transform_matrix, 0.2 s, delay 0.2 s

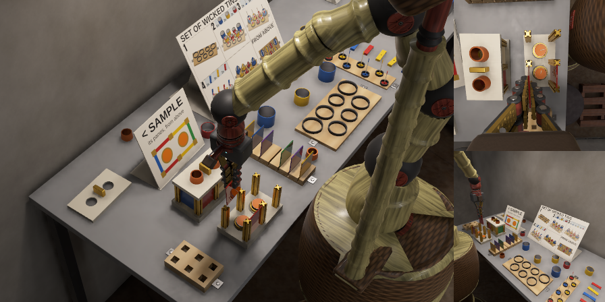R 341 196 181, 1 -11 -99, -100 -10 0, 2. Base. Camera -300 985 1398, 44 -52 -74, -75 -66 2
matrix: 0.095 -0.995 0.013 0.341 -0.990 -0.096 -0.106 0.196 0.107 -0.002 -0.994 0.181; gripper: 0.002
base: 0.000 0.000 0.000

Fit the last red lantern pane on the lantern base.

matrix: 0.095 -0.995 0.014 0.341 -0.990 -0.096 -0.105 0.198 0.106 -0.004 -0.994 0.174; gripper: 0.000
